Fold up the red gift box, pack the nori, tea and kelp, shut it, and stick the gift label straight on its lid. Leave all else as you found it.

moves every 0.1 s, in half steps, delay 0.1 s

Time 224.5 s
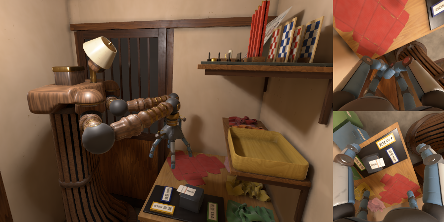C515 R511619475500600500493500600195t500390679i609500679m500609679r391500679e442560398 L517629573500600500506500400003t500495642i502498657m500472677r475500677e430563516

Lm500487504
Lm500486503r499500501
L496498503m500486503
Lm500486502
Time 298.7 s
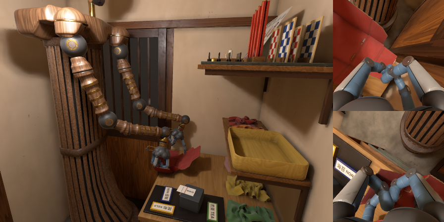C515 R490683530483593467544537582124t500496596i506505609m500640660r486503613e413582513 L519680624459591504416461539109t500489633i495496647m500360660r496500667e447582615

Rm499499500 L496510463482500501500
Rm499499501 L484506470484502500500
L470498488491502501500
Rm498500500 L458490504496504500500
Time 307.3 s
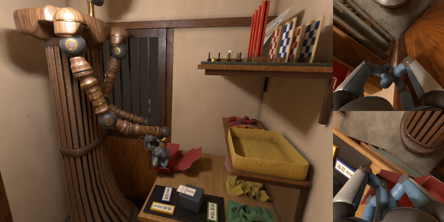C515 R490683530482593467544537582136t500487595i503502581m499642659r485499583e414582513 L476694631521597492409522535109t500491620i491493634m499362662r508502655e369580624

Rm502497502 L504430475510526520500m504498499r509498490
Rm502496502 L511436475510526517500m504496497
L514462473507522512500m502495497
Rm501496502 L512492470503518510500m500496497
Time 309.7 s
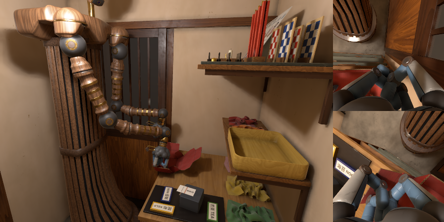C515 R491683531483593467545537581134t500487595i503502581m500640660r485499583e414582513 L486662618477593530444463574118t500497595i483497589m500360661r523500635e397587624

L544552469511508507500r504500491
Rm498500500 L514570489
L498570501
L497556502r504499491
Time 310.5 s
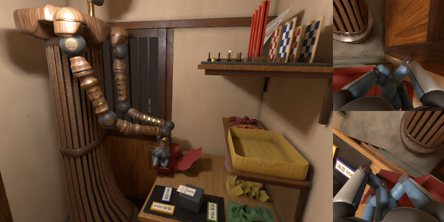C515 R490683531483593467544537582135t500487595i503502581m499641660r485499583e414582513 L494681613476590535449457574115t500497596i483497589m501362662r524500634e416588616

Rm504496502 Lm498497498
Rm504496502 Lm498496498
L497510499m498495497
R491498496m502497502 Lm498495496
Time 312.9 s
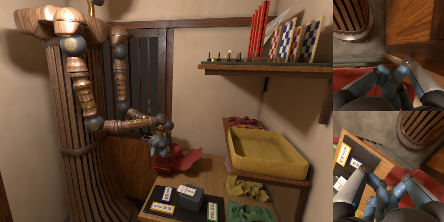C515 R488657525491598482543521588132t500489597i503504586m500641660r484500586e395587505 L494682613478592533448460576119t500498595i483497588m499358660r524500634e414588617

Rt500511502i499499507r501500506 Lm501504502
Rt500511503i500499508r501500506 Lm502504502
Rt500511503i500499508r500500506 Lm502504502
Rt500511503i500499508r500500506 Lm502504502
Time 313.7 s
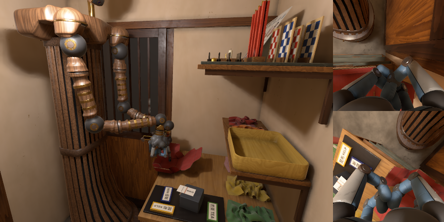C515 R488657525490598482543521588127t500494609i503510601m500641660r483500599e395587505 L495682612478592533448460575117t500497595i484497588m501360660r524500634e414588617

R502502492512496493500t500510503i502498509r498500507
R503502486522494489500t500510504i502498508r498500507 Lm498503502
R503502486528494488500t500510504i503498508r498500507 Lm498503502
R507502484530492487500t500509504i503497509r497500507 Lm498503502
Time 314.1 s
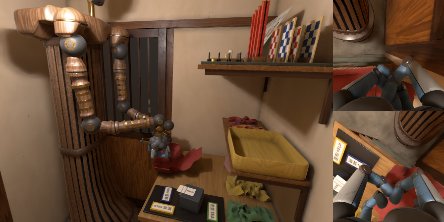C515 R489658523496600493540508591118t500503624i507511611m500640660r481500609e391587504 L495682613478592533448460576118t500498595i484497587m500359660r524500634e414588617

R512502488530490487500t500509504i503497509r497500507
R515498491528490488500t500509503i503497508r497500507 Lm499504502
R518496494524490490500t500509503i504496508r496500507 Lm500504502
R520496498523488491500t500509503i504496508r496500507 Lm501504502
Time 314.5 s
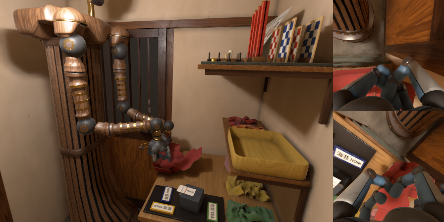C515 R492658521505599514533485593107t500514633i511508619m500640660r478500617e385588501 L495682612478592533448460576118t500498595i484497587m499360660r524500634e414588617

R521496499523488491500t500509501i504496508r496500507
R517494501519490493500t500509498i505495508r495500507 Lm502503502
R515494502516490495500t500509493i505496508r495500506 Lm502502501
R508496502511494498500t500509490i505497507r495500506 Lm501501501
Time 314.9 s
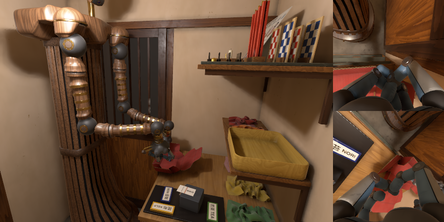C515 R497657522508595530524469592097t500524636i515503626m500640660r473500626e386588501 L495682612478592533448460576118t500498595i484497587m500360661r524500634e414588617

Rt500509488i505497507r494500506
Rt500509486i505497507r494500506
Rt500506489i505498507r494500506 Lm500503501
Rt500496511i497499502r503500503 Lm499504502
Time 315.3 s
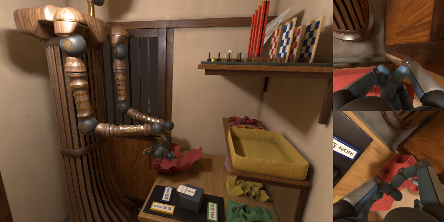C515 R498657522508594533522466591089t500532627i521501631m500640660r467500632e388588501 L494682613478592533448460575118t500497595i484497588m501359660r524500634e414588617

R500500500t500488524i495500501r505500502
Rt500487524i500500504r505500502 Lm498504502r504500491
Rt500484523i507500507r493500506 Lm498503502
Rt500482521i507500507r493500506 Lm499502501
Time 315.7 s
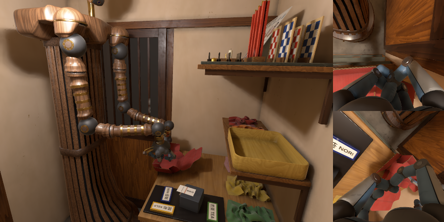C515 R498657522508594533522466591099t500522647i521500637m500640660r469500637e388588501 L495682612478592533448460576118t500498595i484497587m500360661r524501634e414588617

Rt500482518i507500507r492500506
Rt500483513i508500506r492500505 Lm500502501
Rt500485509i508500506r492500505 Lm501502501
Rt500486507i509500506r491500505
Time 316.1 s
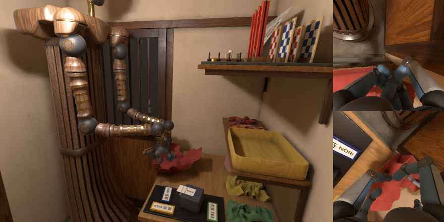C515 R498657522508594533522466591119t500502668i529500645m500640660r460500644e388588501 L495682612478592533448460576117t500497595i484497587m499360660r524501633e414588617

Rt500486506i509500506r491500504 Lm501501501
Ri509500505r491500504 Lm501501501
Ri510500505r490500504
Rt500498501i510500505r492500504 Lm501503502
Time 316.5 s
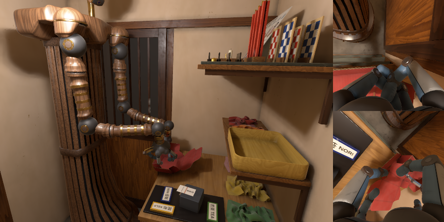C515 R498657522508594533522466591137t500484677i541500653m500640660r448500650e388588501 L494682613478592533448460575119t500498594i484497587m500359660r524501633e414588617

Rt500503502i497500503r505500503 Lm501504502
Rt500514494i495500502r505500503 Lm500504502
Rt500523484i507500504r505500503 Lm500504502
Rt500523483r491500503 Lm499504502
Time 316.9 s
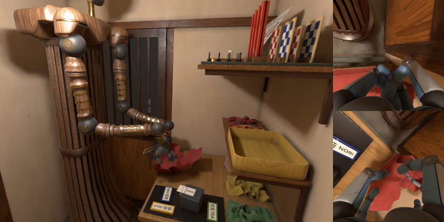C515 R498657522508594533522466591128t500492674i542500657m500640660r448500655e388588501 L495682612478592533448460575118t500498594i484497587m500360660r524501633e414588617

Rt500520481i511500504r489500503 Lm499503502
Rt500517482i511500503r489500503 Lm499502501
Rt500515483i511500503r493500503 Lm499502501
Rt500512486i511500503r495500503 Lm499502501
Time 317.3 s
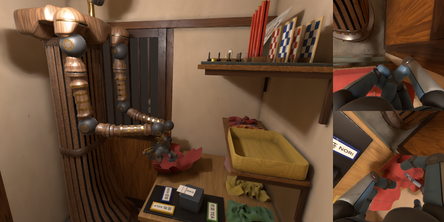C515 R498657522508594533522466591102t500519650i557500662m500640660r438500658e388588501 L495682612478592533448460576118t500498594i484497587m500360660r524501633e414588617

Rt500511487i512500502r495500503
Rt500509489i511500502r495500503
Rt500505488i509500502r496499502 Lm500501501
Rt500501493i507500502r496499502 Lm501501501
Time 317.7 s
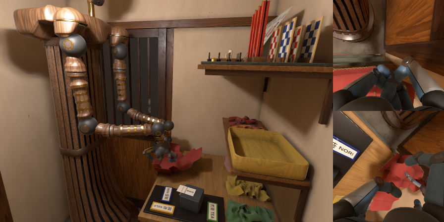C515 R498657522508594533522466591088t500533634i571500665m500640660r432500662e388588501 L495682612478592533448460576118t500498594i484497587m500360660r524501633e414588617

Rt500500498i505500502r496500502
Rt500500497i505500502r496500502
Rt500500496i505500502r496500502 Lm501504502
Rt500500495i505500502r496500502
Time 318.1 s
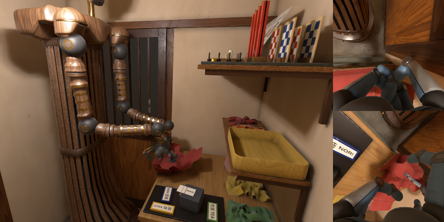C515 R498657522508594533522466591087t500534627i577500668m500640660r427500665e388588501 L494682613478592533448460575120t500498594i484497586m500358659r524501633e414588617

Rt500500496i505500502r496500502
Ri505500501r496500502 Lm500504502
Rt500500497i505500501r496500502
Rt500500497i505500501r496500502 Lm499503502
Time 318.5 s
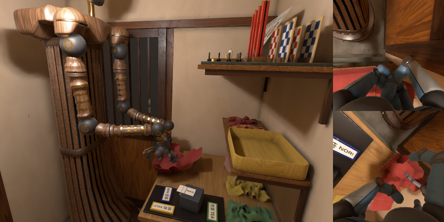C515 R498657522508594533522466591087t500534622i583500670m500640660r423500667e388588501 L495682612478592533448460575117t500497595i484497587m500360661r524501633e414588617

Rr496500502 Lm499502501
Ri504500501r496500502
Rt500500501i504500501r496500502 Lm499502501
Rt500500502i495500504r505500503
Ri496500503r505500503
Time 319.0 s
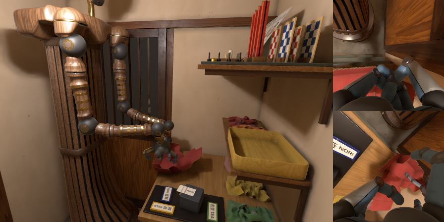C515 R498657522508594533522466591087t500534620i589500671m500640660r416500670e388588501 L495682612478592533448460576118t500498594i484497586m500360660r524501633e414588617

Rt500499498i506500500r494500501 Lm500502501
Ri510500499r490500500
Rt500500498i510500499r489500499 Lm501502501
Rt500501500i506500500r493500500
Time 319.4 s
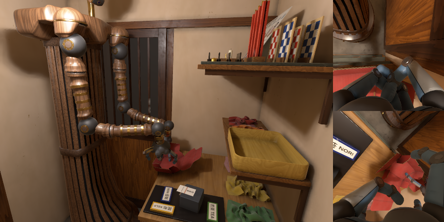C515 R498657522508594533522466591088t500533619i592500673m500640660r413500673e388588501 L495682612478592533448460576118t500498594i484497586m500360660r524501633e414588617

Rt500501502i505500500r494500500
Rt500500503i505500500
Ri505500500r496500501
Rt500500501i505500500r496500501
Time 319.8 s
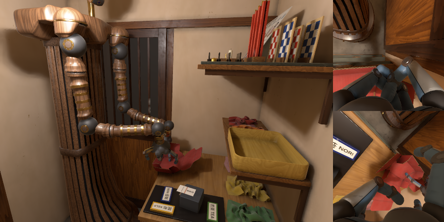C515 R498657522508594533522466591086t500534621i600500673m500640660r406500672e388588501 L495682612478592533448460575118t500498594i484497586m500360660r524501633e414588617

Rt500500501i504500500r496500501
Rt500501503i504500500r495500500
Rt500501504i504500500r495500500 Lm500502502
Rt500501504i504500500r495500500 Lm499502502
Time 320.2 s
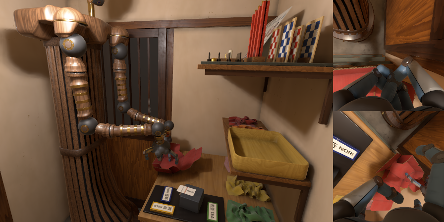C515 R498657522508594533522466591086t500534623i605500673m500640660r400500673e388588501 L495682612478592533448460575119t500498594i484497586m500360660r524501633e414588617

R498510497t500500505i504500500r496500500 Lm499502502r504499491
R495524491502500499500t500499505i504500500r496500500 Lm499504503
R494546485503502498500i505500499r496500500 Lm499506504
R493566481503504498500t500500501i505500499r496500500 Lm500506504
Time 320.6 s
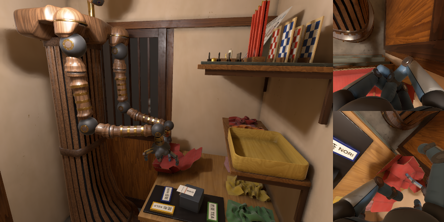C515 R497659522508594534522466591086t500535629i610500673m500640660r395500673e388588500 L494682613477592533448460575120t500498594i484497586m500358659r524501633e414588617

R495572484t500500496i505500499r496500500 Lm500506504
R498568492501502497500t500500493i504500499r496500500 Lm500507504
R499566498t500500492i504500499r495500499 Lm501506504
R497564502502500499500i504500499r495500499 Lm501506504
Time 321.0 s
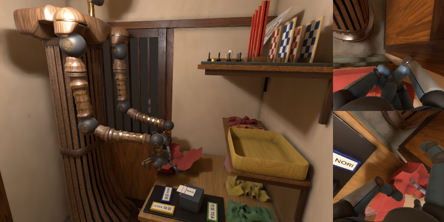C515 R497674519509593535524463590086t500535627i616500672m500640660r389500673e388588500 L495682612478592533448460576119t500498594i484497586m500360660r524501633e414588617

R499560505503500498500t500500498i504500499r495500499
R499556510505500497500i504500499r496500499 Lm501505503
R505536525510500497500t500499500i504500499r496500499
R509518546516500495500t500494506i504500499r496500499 Lm501503503
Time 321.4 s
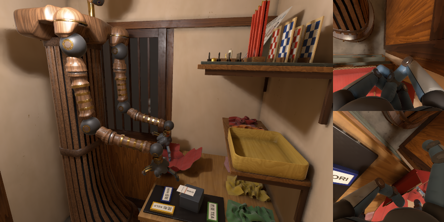C515 R497687519510592539523460589085t500536614i621500671m500640660r383500672e392587500 L495682612478592533448460575117t500498594i484497586m500361661r524501633e414588617

R512508558518500494500t500494506i504500499r496500499 Lm503500501
R513508565519500496500t500494506i504500499r496500499 Lm505499500
R511506566520500495500t500495510i504500498r496500499 Lm507497498
R512506563522500494500t500496516r496500499 Lm507497498
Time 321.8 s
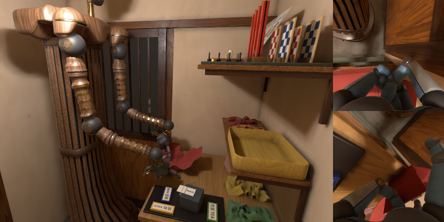C515 R500688529515584553521445581090t500531601i627500669m500640660r378500671e395587500 L494682613478592533447460575118t500498594i484497585m499360661r524501633e414588617

R509506555526500494500t500496522r496500499
R508500542532500491500t500499514r496500498 Lm504500500
R505500532533500490500t500503502r496500498 Lm501503501
R503500528534500491500t500507491 Lm498503502
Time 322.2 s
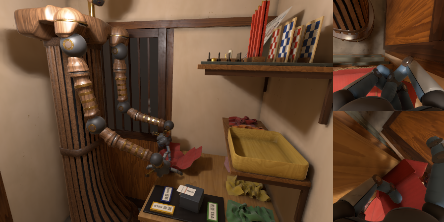C515 R503689541518570569518429568094t500527622i629500668m500640660r373500669e401586500 L495682614478592533447460575120t500498594i484497586m503358659r524501633e414588617

R504498526532500491500t500508484 Lm496504502
R502498522528500493500t500507487 Lm495504502
R499498514516500495500t500502501
R500496504506500499500t500498509 Lm498502501
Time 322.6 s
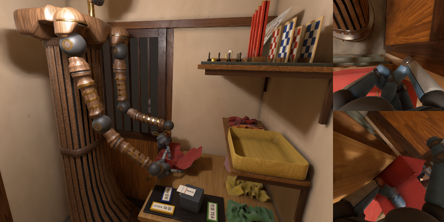C515 R504689547523551583513414549085t500536609i629500668m500640660r370500668e411584499 L495682612478592533447460575118t500498594i484497585m499361661r524501633e414588617

R498498501t500494511 Lm499500500
Rt500494506 Lm502499499
Rt500494506 Lm504498499
Rt500494505i492500505r509500506 Lm506498499
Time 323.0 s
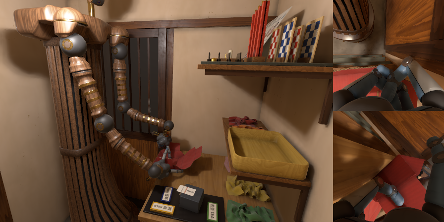C515 R504688548523548585512412546089t500532618i629500668m500640660r370500668e413583498 L494682613478592533448460576118t500498594i484497586m498360661r524501633e414588617

Rt500498502i487500507r513500507 Lm506498499
Rt500502501i487500507r513500507 Lm506499499
Rt500507489i486500506r514500506 Lm505501500
Rt500508486i486500505r514500505 Lm503503502
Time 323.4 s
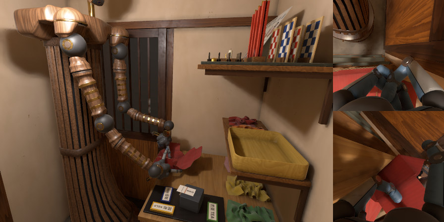C515 R504688548523548585512412546093t500527622i620500673m500640660r380500673e413583498 L494682613477592533447460575120t500498594i484497585m501358659r524501633e414588617

Rt500506490i486500505r514500505 Lm501504502
Rt500501503i486500504r514500504 Lm499504502
Rt500498508i486500504r514501504 Lm498504502
Rt500495509i486500503r514501503 Lm497502501
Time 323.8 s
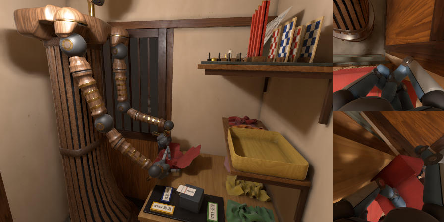C515 R504689548523548585513412546085t500536611i602500680m500640660r396500680e413583498 L495682613478592533447460575118t500498594i484497585m501360661r524501632e414588617

Rt500494506i486500503r514501503
Rt500494506i487500502r514501503 Lm498500500
Ri486501502r514501502 Lm500499499
Rt500501505i486501501r514501502 Lm501498499
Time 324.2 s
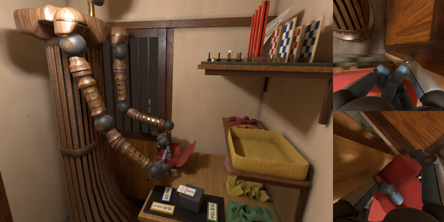C515 R504688548523548585513412546091t500530620i588500683m500640660r408500683e413583498 L495682612478592533448460575118t500498594i484497585m498361661r524501632e414588617

Rt500507502i486501501r514500502 Lm503498499
Rt500508498i492500500r511499501 Lm504498499
Rt500507494r511499501 Lm505499500
Ri495499500r510498500 Lm505501501
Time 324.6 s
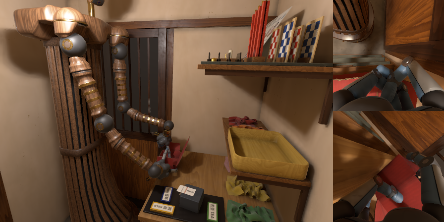C515 R504688548523548585512412546086t500535623i579501684m500640660r416501684e413583498 L494682613477592533448460575120t500498594i484497585m500358659r524501632e414588617

Lm505503502
Lm503502501
Lm502503501
Ri494500500 Lm500504502
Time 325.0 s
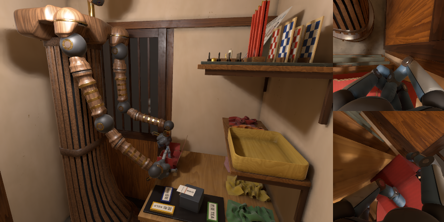C515 R504688548523548585512412546083t500538617i579501684m500640660r418500684e413583498 L495682613477592533447460575120t500498594i484497585m502359660r524501632e414588617

Lm499504502
Lm498503502
Lm498502501
Lm498501501
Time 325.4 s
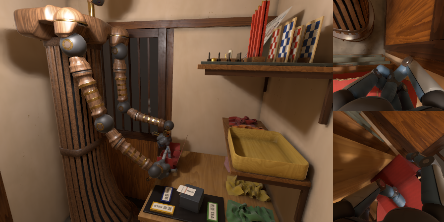C515 R504688548523548585512412546083t500538617i579501684m500640660r418500684e413583498 L495682612478592533447460575117t500498594i484497585m500361661r524501632e414588617

Lm499501500
Lm500501500
Ri494498499r507500500 Lm502500500
Lm503500500
Lm504499500
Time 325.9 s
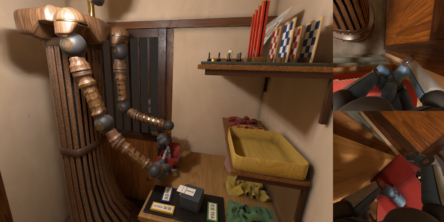C515 R504688548523548585512412546083t500538617i578501683m500640660r418501684e413583498 L495682613478592533448460575119t500499594i484497585m499360660r524501632e414588617

Rr508499500 Lm504500500
hold
L493508500510502508500m503502501
Lm502504502
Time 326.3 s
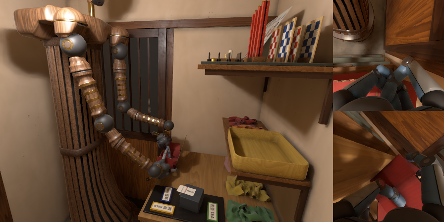C515 R504688548523548585513412546082t500538617i578501683m500640660r419501683e413583498 L494682613477592533447460575119t500498595i484497585m501359660r524501632e414588617

Lm501504502
Lm500504502
hold
Lm500502501
Lm500501501
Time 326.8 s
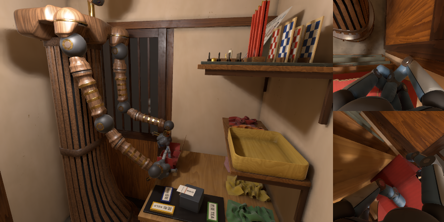C515 R504688548523548585512412546082t500538617i578501683m500640660r419501683e413583498 L495682612478592533447460575118t500499594i484497585m500361661r524501632e414588617

Lm501500500
Ri491499500r508499500 Lm501499500
Ri490499500r509499500 Lm502500500
hold
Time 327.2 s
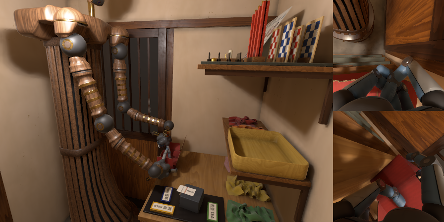C515 R504688548523548585512412546083t500538617i578501683m500640660r420501683e413583498 L494682613477592533448460575119t500497595i484497586m499359660r524501632e414588617

Lm503502501
Lm503503502
Lm503504502
Lm503504502
